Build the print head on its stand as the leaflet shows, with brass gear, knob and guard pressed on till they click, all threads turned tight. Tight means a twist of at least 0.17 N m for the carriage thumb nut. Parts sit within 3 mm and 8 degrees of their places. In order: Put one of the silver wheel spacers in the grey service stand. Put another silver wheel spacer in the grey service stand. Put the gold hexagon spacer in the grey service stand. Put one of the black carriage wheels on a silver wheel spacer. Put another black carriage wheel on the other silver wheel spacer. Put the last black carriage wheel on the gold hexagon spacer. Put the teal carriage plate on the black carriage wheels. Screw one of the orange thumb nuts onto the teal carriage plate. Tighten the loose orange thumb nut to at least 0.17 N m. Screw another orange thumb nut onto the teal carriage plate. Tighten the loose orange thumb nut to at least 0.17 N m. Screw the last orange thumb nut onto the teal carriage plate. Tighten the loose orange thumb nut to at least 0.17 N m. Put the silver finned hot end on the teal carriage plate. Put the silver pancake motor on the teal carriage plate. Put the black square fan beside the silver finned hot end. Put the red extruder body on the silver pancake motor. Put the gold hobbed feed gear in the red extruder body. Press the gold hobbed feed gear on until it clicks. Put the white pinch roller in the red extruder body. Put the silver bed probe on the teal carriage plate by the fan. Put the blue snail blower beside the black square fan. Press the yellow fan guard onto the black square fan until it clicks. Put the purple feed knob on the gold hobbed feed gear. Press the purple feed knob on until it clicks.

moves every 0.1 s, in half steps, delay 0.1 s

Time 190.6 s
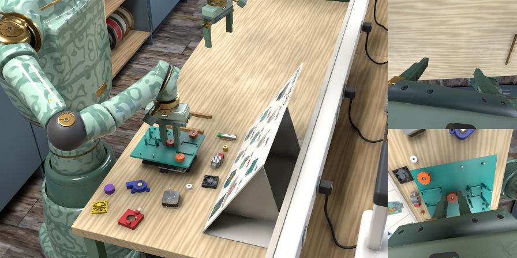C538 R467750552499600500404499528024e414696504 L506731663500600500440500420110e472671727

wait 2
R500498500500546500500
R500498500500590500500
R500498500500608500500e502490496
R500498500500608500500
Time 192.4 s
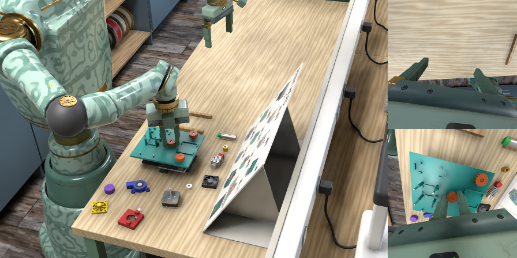C538 R467750553500600500600500491024e417684502 L506731663500600500440500420110e472672727

R500498500500608500500
R500498500500608500500
R500498500500610500500
R500498500502610500500
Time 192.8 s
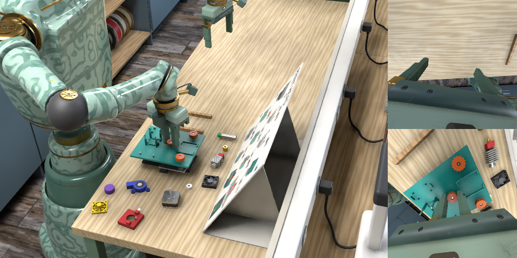C538 R467750552500600499562500422024e418680502 L506731663500600500440500420110e472672727

R500498500502608500500
R500498500502608500500
R500496500502610500500
R500496500502610500500
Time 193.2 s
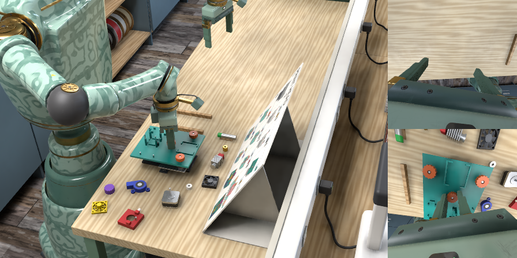C538 R467750552500600499486499401024e419676503 L506731663500600500440500420110e472672727

R500496500502610500500
R500496500502608500500
R500496500502608500500
R500496502500610500500
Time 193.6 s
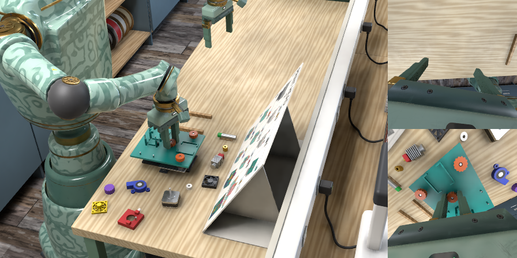C538 R467751552499600500425499434024e420673503 L506731663500600500440500420110e472672727

R500496502500610500500
R500496502500602498510
R500496502500564498509
R500500500500524500500
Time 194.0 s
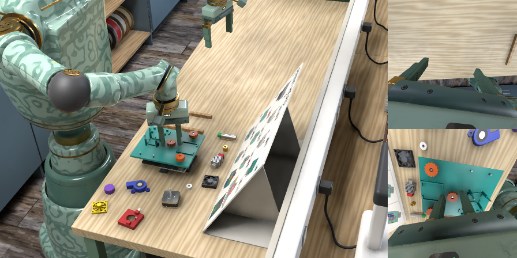C538 R467750553500600500400500506033e421668504 L506731663500600500440500420110e472672727

hold
hold
hold
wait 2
R498498500500456500500
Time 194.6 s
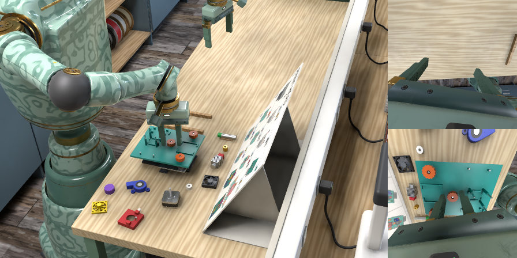C538 R467750552500600500400500507033e421668504 L506731663500600500440500420110e472672727

R498498500500412500500
R500500500500396500500
R500500500500396500500
R500498500500396500500
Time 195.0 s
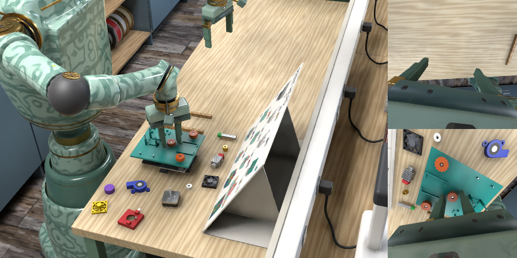C538 R467750552499600500414499450033e420672503 L506731663500600500440500420110e472672727

R498500500500394500500
R498500500500394500500
R498500500500396500500
R500498500500396500500
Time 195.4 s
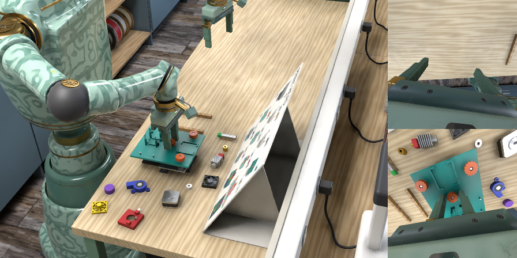C538 R467750552499600500474500403033e419676503 L506731663500600500440500420110e472672727

R500500500500394500500
R498500500500394498500
R498500500500396498500
R498498500498396500500
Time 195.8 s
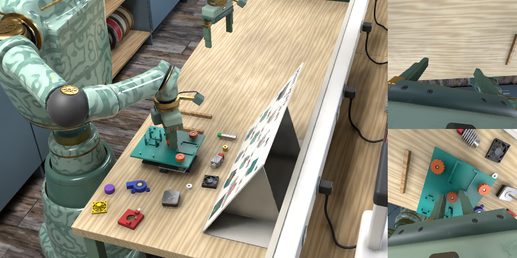C538 R467750552499600500541501409033e418679502 L506731663500600500440500420110e472672727

R500498500498396500500
R500500502500394500500
R500500500500394500500
R498500500500396500500
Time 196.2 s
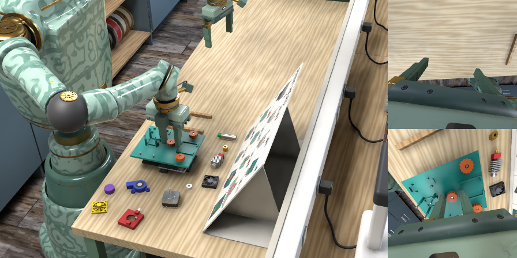C538 R467750552499600500596501473033e417683502 L506731663500600500440500420110e472672727

R498500500500396498500
R498500500500396498500
R500498500500396500500
R500498500500394500500
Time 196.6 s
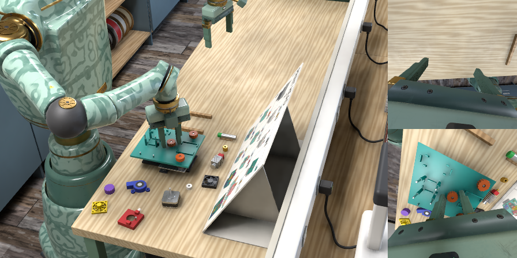C538 R467750552500600500588500548033e416687502 L506731663500600500440500420110e472672727

R500500500500394500500
R498500500500396500500
R498500502500396498500
R498500502500394498500
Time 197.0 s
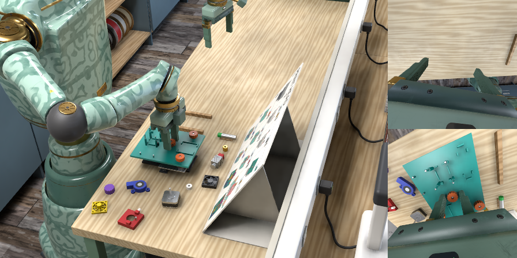C538 R467750552499600500529500596033e415690503 L506731663500600500440500420110e472672727

R500498500500402500500
R500498500500438500500
hold
hold
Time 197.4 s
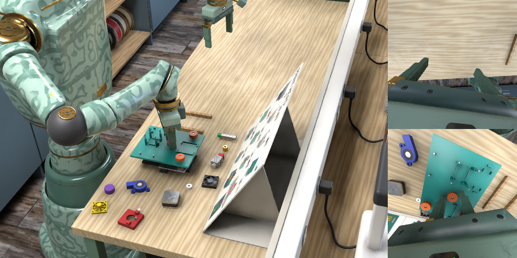C538 R467750552499600500472500596033e415692503 L506731663500600500440500420110e472672727

R500500500500500500479
hold
hold
hold
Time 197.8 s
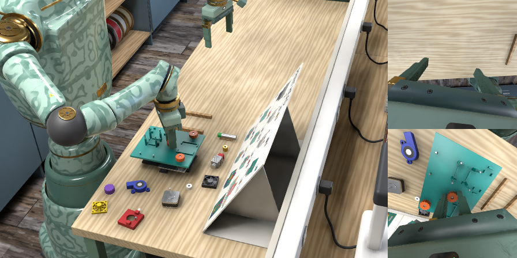C538 R467750552499600500472500596024e415692503 L506731663500600500440500420110e472672727

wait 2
R498500500500544500500
R498500500500586500500
R500500500500604500500
R500500500500604500500
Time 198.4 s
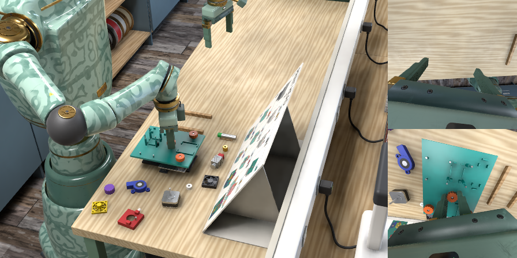C538 R467750552499600500512500599024e415690503 L506731663500600500440500420110e472672727

R500498500500604500500
R500498500500604500500
R500498500500604502500
R500498500500604502500
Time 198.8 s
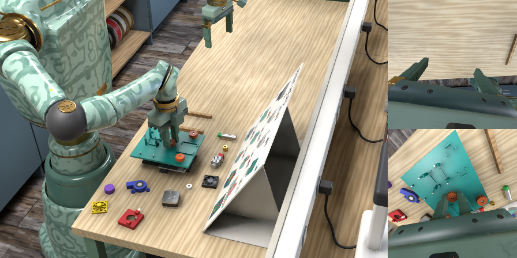C538 R467750552500600500572500570024e416687502 L506731663500600500440500420110e472672727

R500498500500604500500
R500498500500604500500
R500498500500604502500
R500498500500604502500
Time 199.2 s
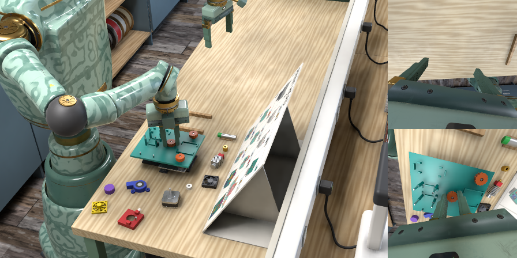C538 R467750552500600500600500490024e417683502 L506731663500600500440500420110e472672727

R500498500500604500500
R500498500500604500500
R500498500500606500500
R500498500500606500500
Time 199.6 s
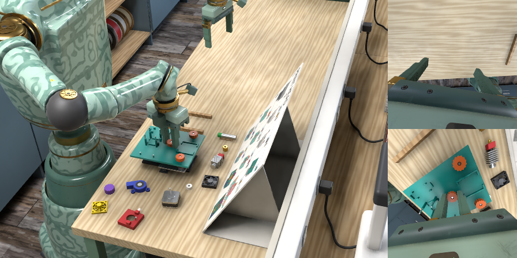C538 R467750552500600500565500424024e418679502 L506731663500600500440500420110e472672727

R500498500502604500500
R502498500502604500500
R502498500502604500500
R502498500502604500500
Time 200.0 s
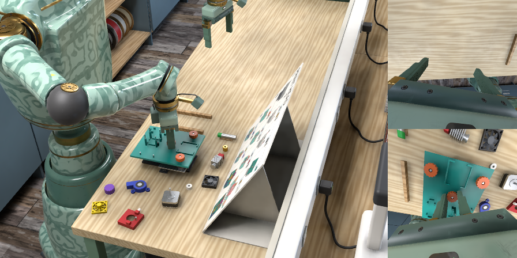C538 R467750552499600499493499400024e419675503 L506731663500600500440500420110e472672727

R502498500500604500500
R502498500500604500500
R502498500500604500500
R500500500500482500500
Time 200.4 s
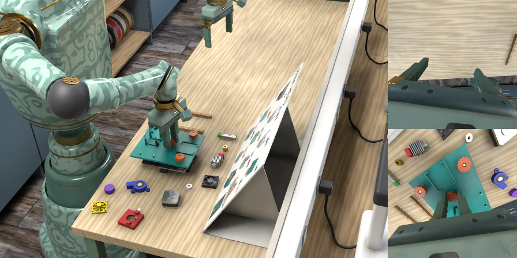C538 R467750552499600500426499433024e420672503 L506731663500600500440500420110e472672727

hold
hold
hold
hold
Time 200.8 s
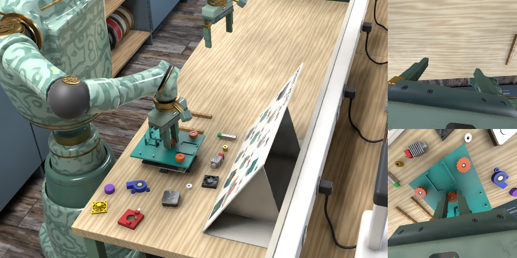C538 R467750552499600500438499421022e420673503 L506731663500600500440500420110e472672727

R500500502500522500500
R500500502500540500500
R500500502500532500500
hold
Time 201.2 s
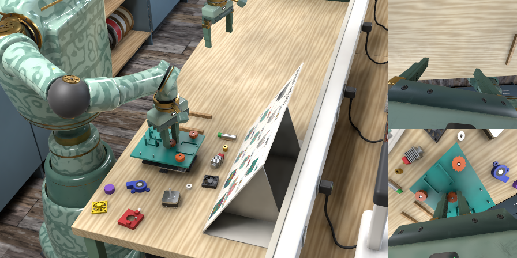C538 R467750552499600499426499433022e420672503 L506731663500600500440500420110e472672727

hold
R500500500500500500500
hold
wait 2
R500500500500500500511
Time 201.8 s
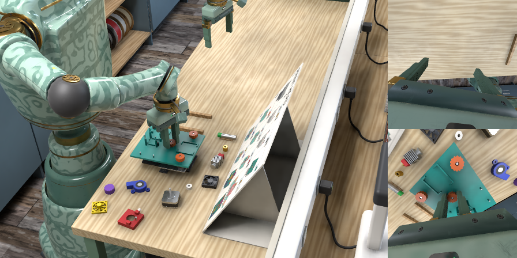C538 R467750552499600499426499433022e420672503 L506731663500600500440500420110e472672727

hold
hold
hold
R504474500500494500500
R512454499500482500500
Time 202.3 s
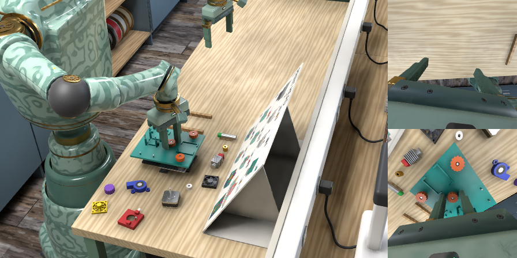C538 R467750552499600499426499433033e420671503 L506731663500600500440500420110e472672727

R525460497500464500500
R533482492500448500500
R537496490500440500500
R535500492500440500503
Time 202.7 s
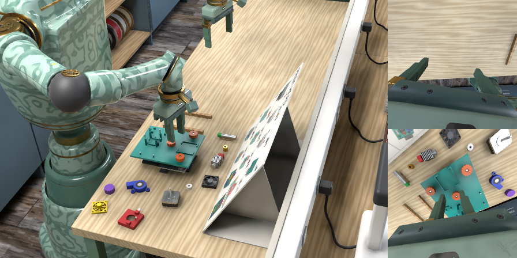C538 R472743551499600499444499417033e421670504 L506731663500600500440500420110e472672727

R533502494500440500500
R531502494500440500500
R529502493500438500500
R529502493500438498500
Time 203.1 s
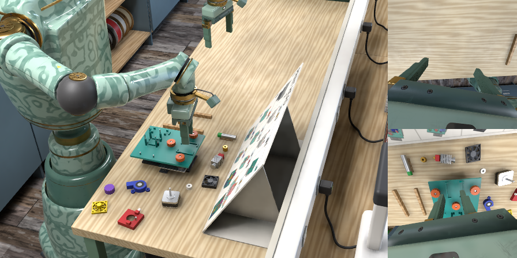C538 R481744550498600500492499400036e425675508 L506731663500600500440500420110e472672727

R529500493500440498500
R529500493500440500500
R531502494500440500500
R531502494500438498500
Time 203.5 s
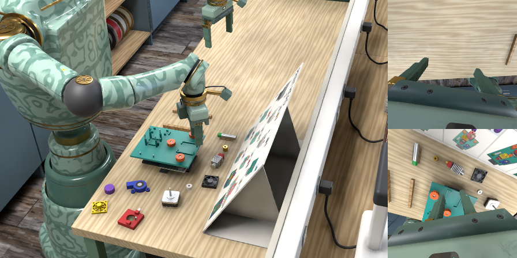C538 R487744548498600500536500407036e428678511 L506731663500600500440500420110e472672727

R533502494500438498500
R533506494500440500500
R533518492500440500500
R531532494500442498500
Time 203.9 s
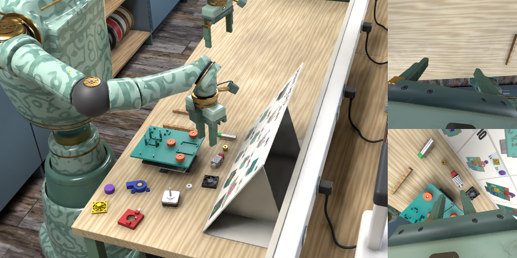C538 R494746547498600500574501432036e431683516 L506731663500600500440500420110e472672727

R521544496498462498500
R508546497498484498500
R500530498
R498510500
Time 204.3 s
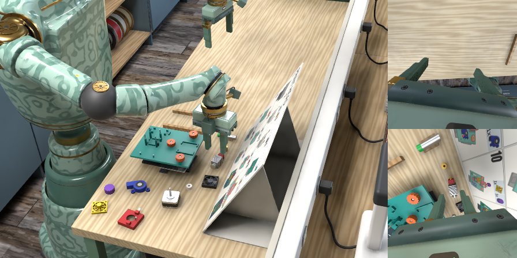C538 R498755546499600500587501452036e433688520 L506731663500600500440500420110e472672727

R500500500
hold
hold
R500512500
R500526500
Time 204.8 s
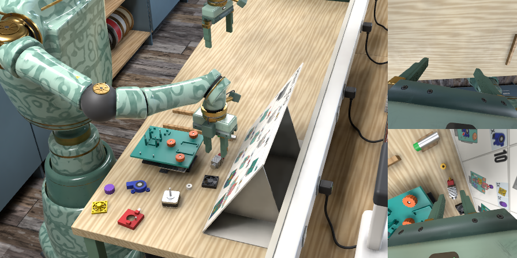C538 R498755546499600499587500451036e433689520 L506731663500600500440500420110e472672727

R500532500
R500532500
R498526502500502500500
R498518500
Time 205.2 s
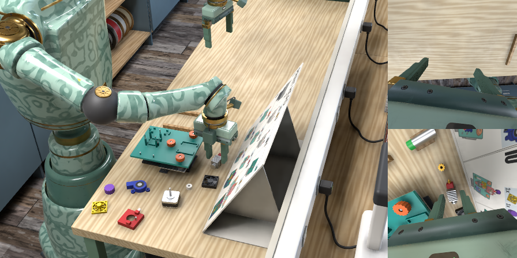C538 R499762546499600500587501451036e433692521 L506731663500600500440500420110e472672727

hold
R500502500
hold
R498498500500500500478
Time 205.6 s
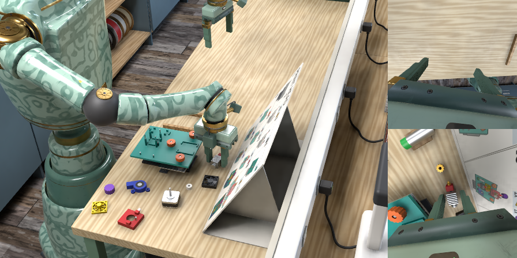C538 R498764546499600500587501451036e433693522 L506731663500600500440500420110e472672727

R498498500
hold
hold
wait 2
R500474502
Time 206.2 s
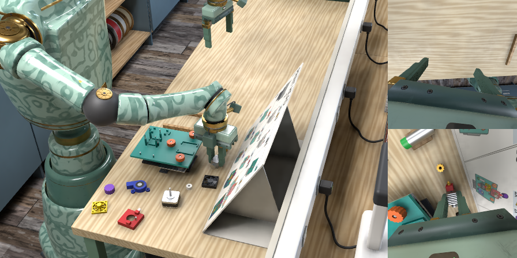C538 R498764546499600500587501450021e433693522 L506731663500600500440500420110e472672727

R498448502500496500500
R486428502500482500500
R473422507500464500500
R459434509500450500500
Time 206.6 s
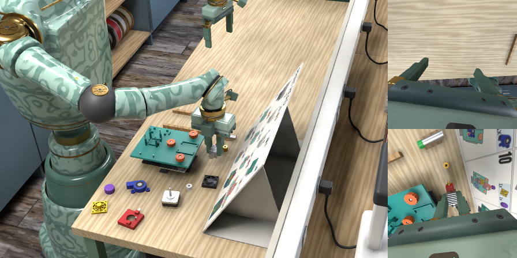C538 R496751547500600499593500463021e431687517 L506731663500600500440500420110e472672727

R450454512500442500500
R446470514500438502500
R446478514500436502500
R446482514502436502500
